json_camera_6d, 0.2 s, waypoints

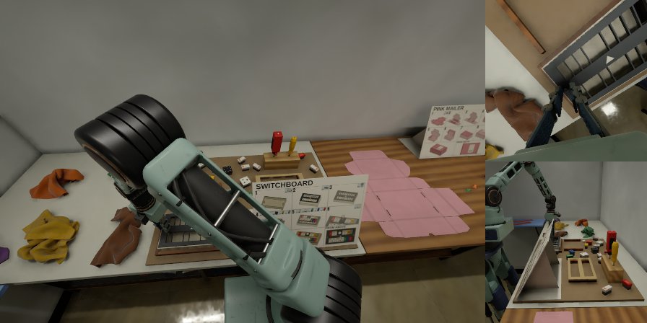R -316 259 721, 0 69 73, 95 23 -22, 19. Base. Camera 780, 0 -69 -73
{"arm": {"position": [-0.316, 0.259, 0.721], "rotation": [0.319, -0.688, 0.652, 0.948, 0.235, -0.216], "gripper": 0.019}, "base": [0.000, 0.000, 0.000]}

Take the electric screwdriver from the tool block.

{"arm": {"position": [-0.315, 0.256, 0.720], "rotation": [0.318, -0.688, 0.652, 0.948, 0.235, -0.215], "gripper": 0.019}, "base": [0.000, 0.000, 0.000]}
